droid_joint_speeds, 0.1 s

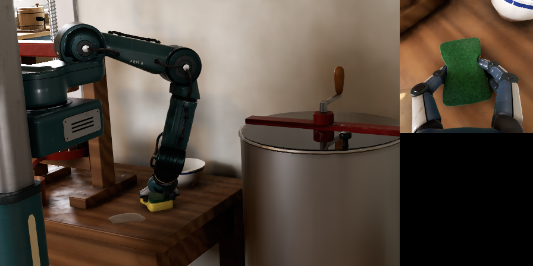R joints 4 34 98 99 109 52 -112, 467 -4 24, 50 55 -67, 74 -67 0, 42, tips 0 -32 122, 10 24 123, -10 26 123. Torso joints 710. Camera -934 -996 626, 83 50 -24, 51 -86 -5

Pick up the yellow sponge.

[-0.01, 0.10, -0.18, 0.29, 0.01, 0.01, -0.15, 0.74, 0.000, -0.017, 0.010, 0.000, 0.013, 0.010, 0.000, 0.016, 0.010, 0.000]
